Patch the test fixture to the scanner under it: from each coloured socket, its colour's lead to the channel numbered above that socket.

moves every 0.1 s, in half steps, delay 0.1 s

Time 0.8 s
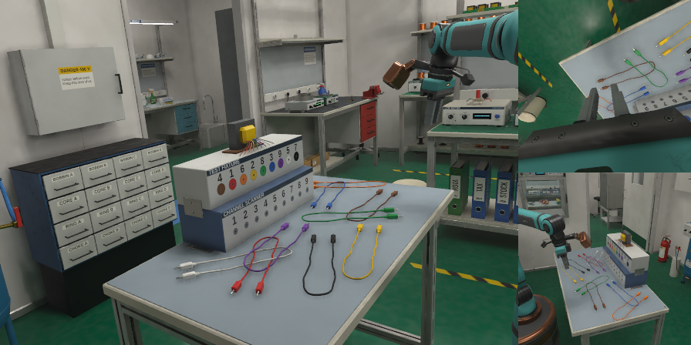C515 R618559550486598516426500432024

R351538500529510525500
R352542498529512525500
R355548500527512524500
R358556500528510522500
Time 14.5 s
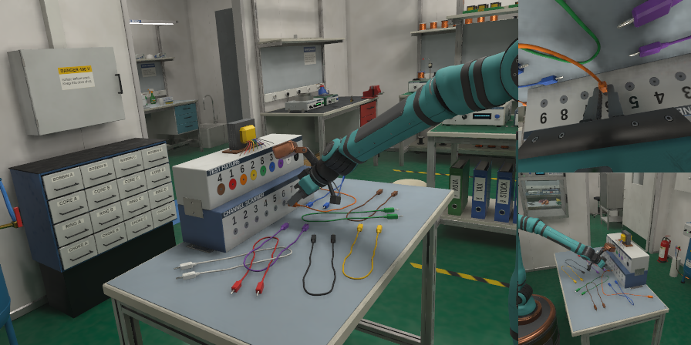C515 R516610551441567544441501419012

R484496513
R481496513
R482496512
R486496510
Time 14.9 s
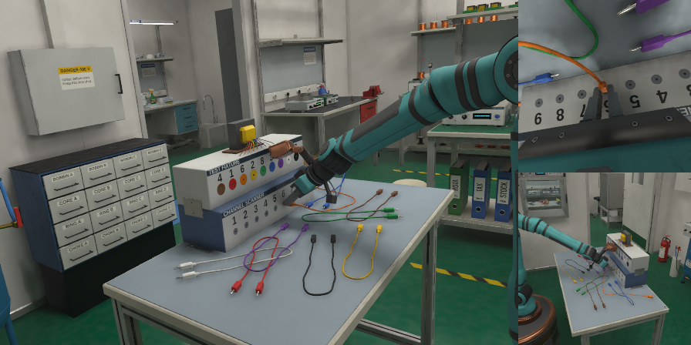C515 R514610552441568543441501419012

hold
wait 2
R499496502
R501496498502500501512
hold
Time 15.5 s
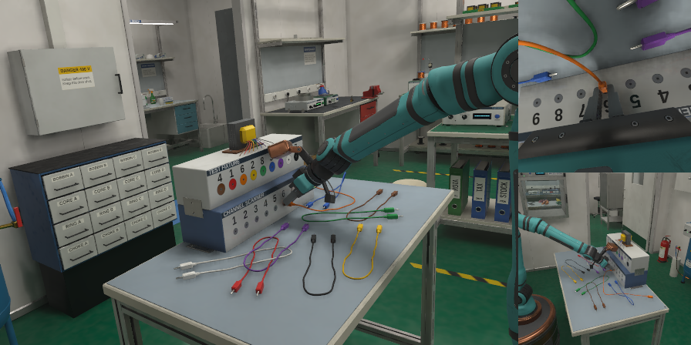C515 R513610553441568544441501419012

R501498498
hold
R505492496
R511472491
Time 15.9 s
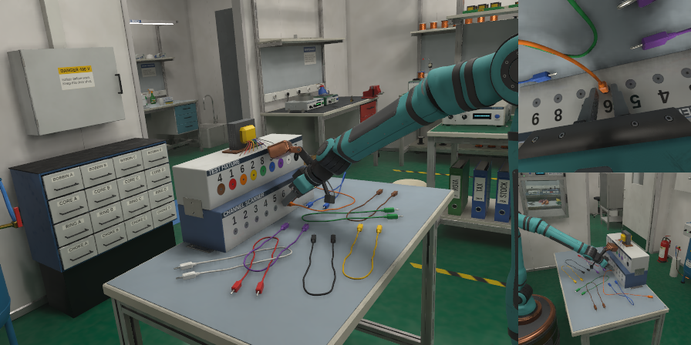C515 R513610553441567544441501419024

R524448487500496500500
R548432485502478494500
R572430488503458485500
R583450500505438479500
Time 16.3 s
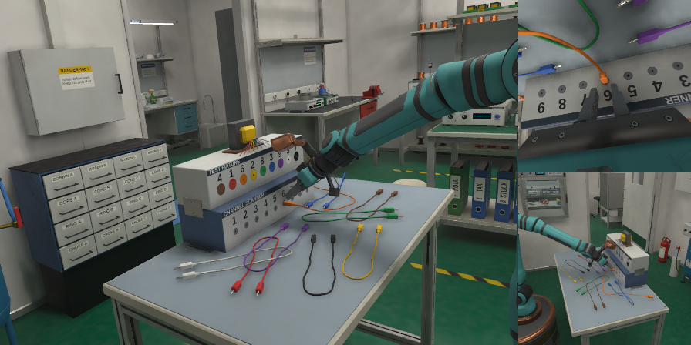C515 R516604551440568542444501417024

R580476515506426475500
R565498533511418474500
R550506547514416473500
R532506562517416476500
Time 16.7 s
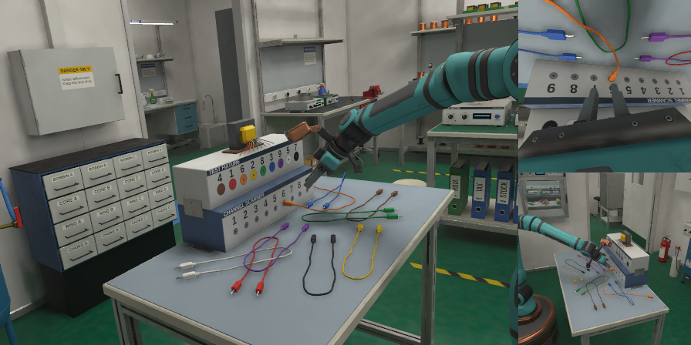C515 R530598553437575519484511402024

R518508572519418479500
R505518577522422483500
R495530573521430488500
R492540553516450492500
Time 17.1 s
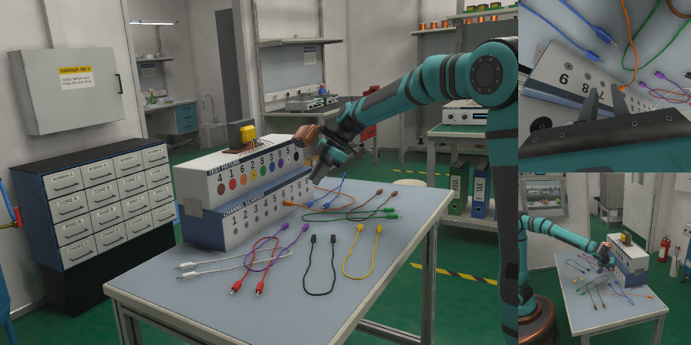C515 R534599565443582498535522409024

R494542533509472494500
R497528510504488498500
R499512502
hold
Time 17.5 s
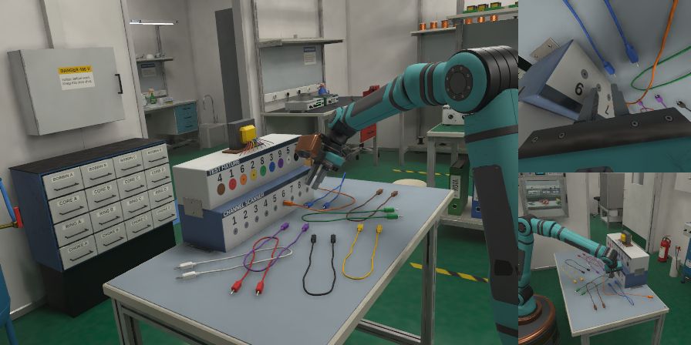C515 R533606573448585492556526421024

hold
hold
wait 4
R498502496493498510497
R496510492486494520500
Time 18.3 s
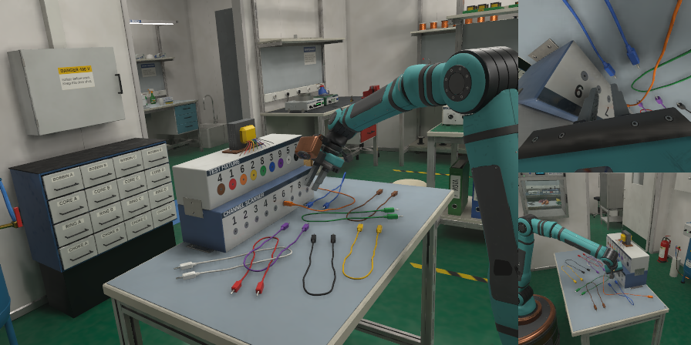C515 R533607573448585491556526422024

R493524490475488532500
R491532489471486538500
R491542491476488534500
R495544494484494523500
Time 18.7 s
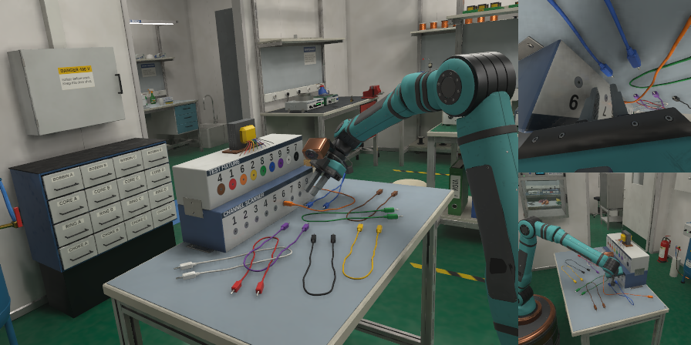C515 R532612572434571475557526422021

R498538496
R499530494498498503500
R500516497
R500506497500500500479
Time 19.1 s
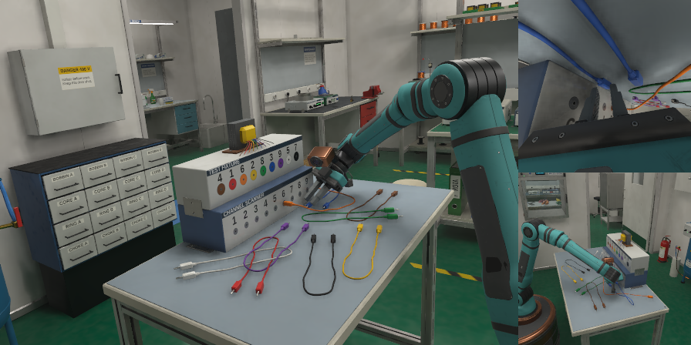C515 R531619571430565471556526422021

hold
hold
hold
hold
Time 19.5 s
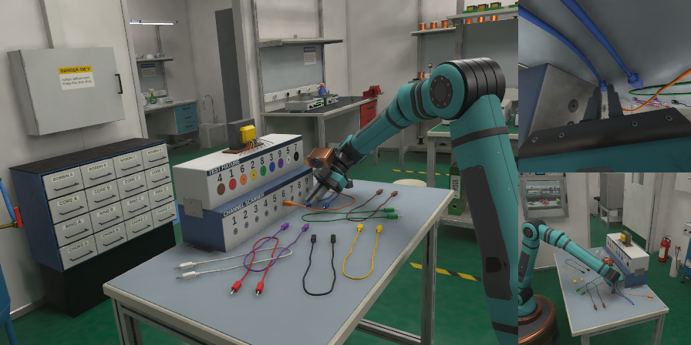C515 R531619571430565471556526421012

hold
R501470498
R503440492500502500500
R513404478498510499500
R526386457497524498500
R541386431493540495500
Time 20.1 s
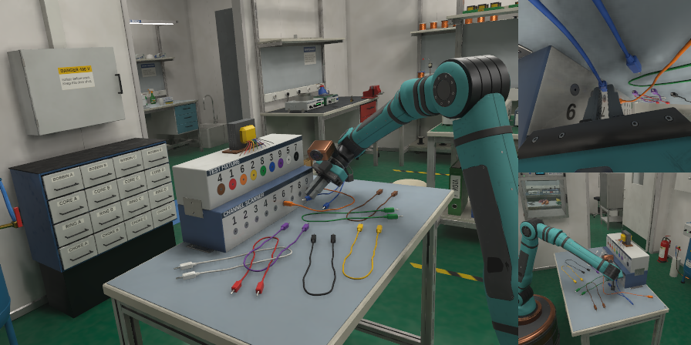C515 R532611570429565472555525420012

R552400409491556496500
R547416399488570496500
R530428402485580497500
R494436425482586497500
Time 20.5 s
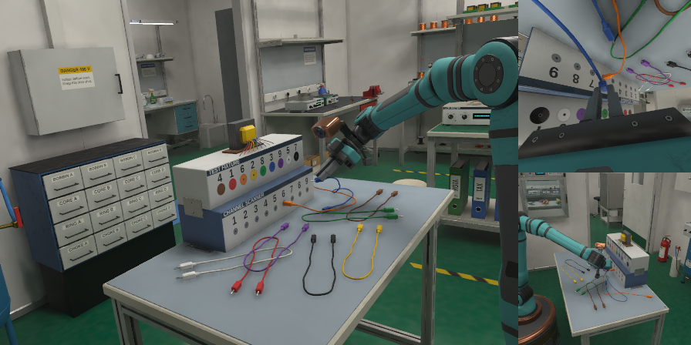C515 R540593557425566491528519406012

R460444450483586500500
R428450481484580501500
R408454501488574504500
R397464518489564505500
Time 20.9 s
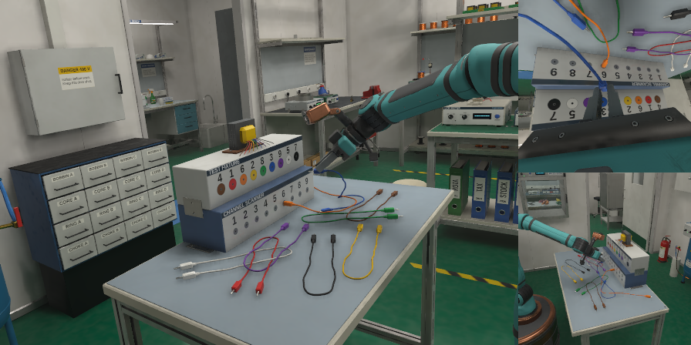C515 R535583546429567522477508403012

R390478530493554507500
R399496536495540507500
R420512534497524505500
R448514525
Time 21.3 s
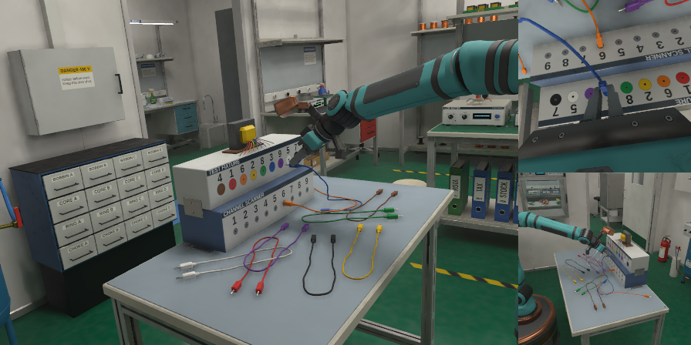C515 R517579551439568541445501417012

R476510513
hold
hold
hold
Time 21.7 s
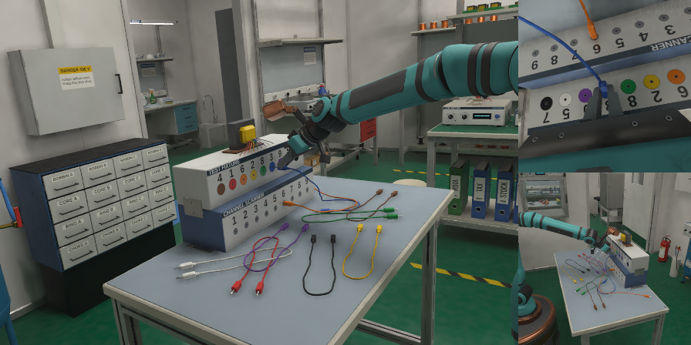C515 R511581554440567544441500419012

hold
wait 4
R495498504
R489496509
R484498513
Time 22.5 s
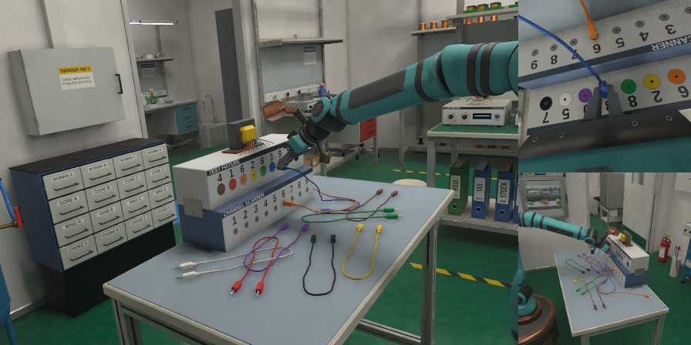C515 R510581554440567543441500419012

R484498513
R483498510
R482498512
R481498513
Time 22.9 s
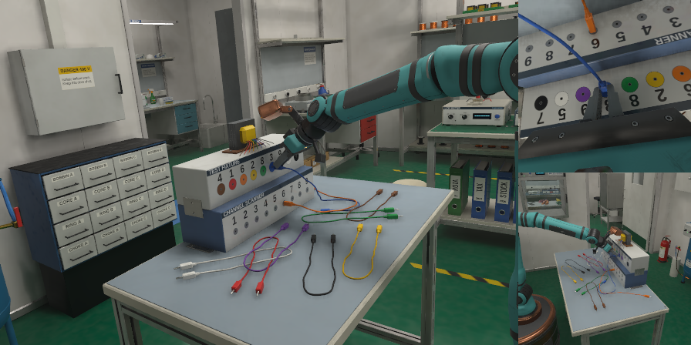C515 R507581557440567543441500419012

R481498513
hold
hold
hold
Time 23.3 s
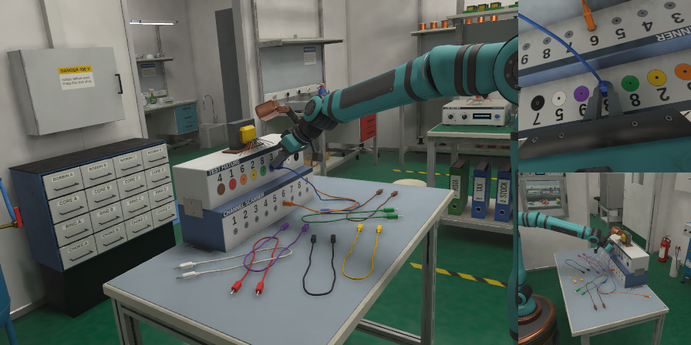C515 R506581558441569542441499419012

R490498507505500503500
R492498504
R500498500
R502498497503500502512
hold
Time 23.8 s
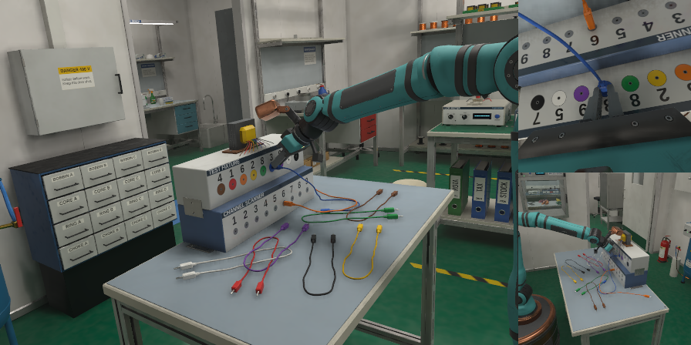C515 R506581558440568543441500419013

hold
hold
R507482493
R513460485
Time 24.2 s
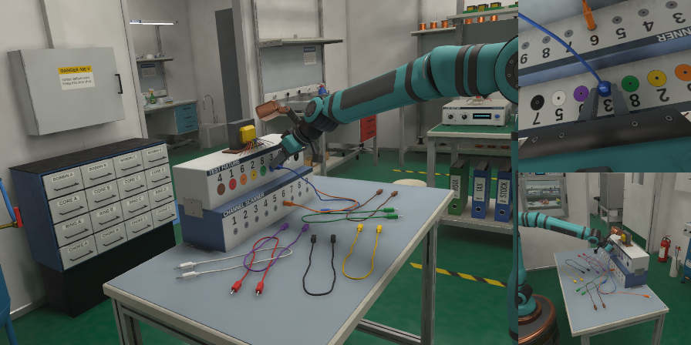C515 R506581558440567543441500419024

R515446454500486497500
R512448410496464495500
R501470371496440492500
R487500349495424489500
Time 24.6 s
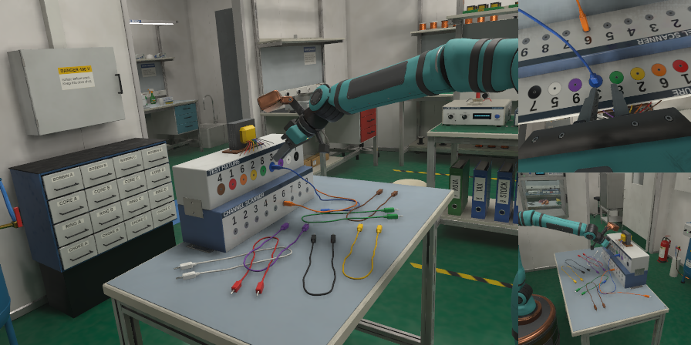C515 R508573548437569535452500412024

R476522336496416485500
R470532334496412485500
R470532334499410484500
R472532336499410484500
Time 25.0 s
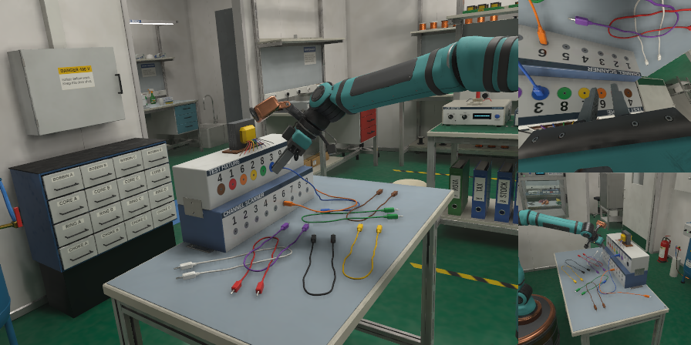C515 R504577520434575501500502400024

R472534336502412484500
R472536338503414485500
R473540341505414486500
R474546347506416487500
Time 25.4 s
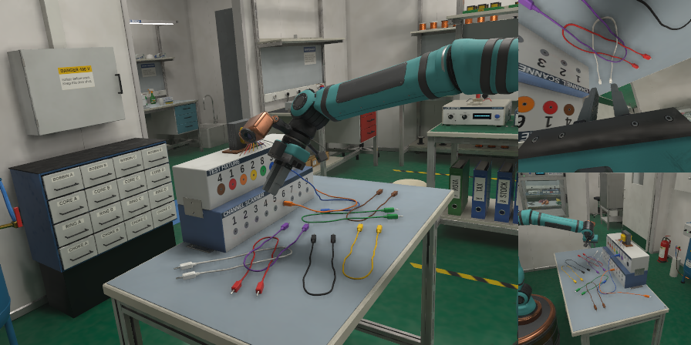C515 R500582495447581474545502411024

R476554351507418490500
R475560355507422490500
R477568366509428491500
R480572383507436493500
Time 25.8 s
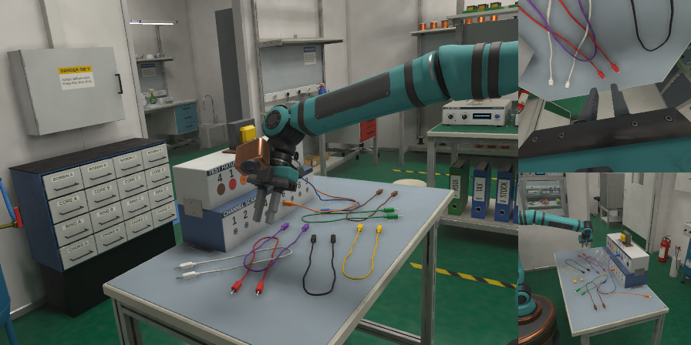C515 R494593465473586457586501449024

R486570409505450496500
R493562441504468498500
R498546469501482498500
R499524487
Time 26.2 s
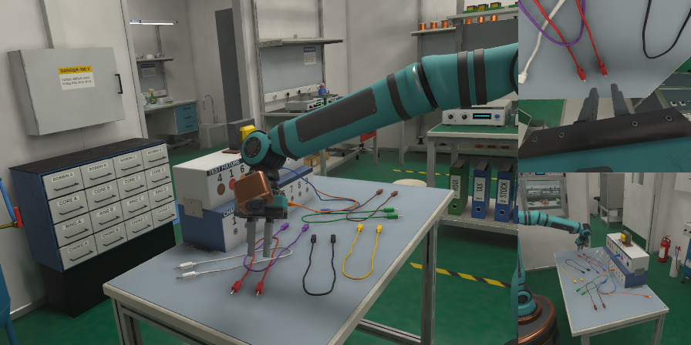C515 R492606450488588455597500475024

R501506496
hold
hold
R503498500
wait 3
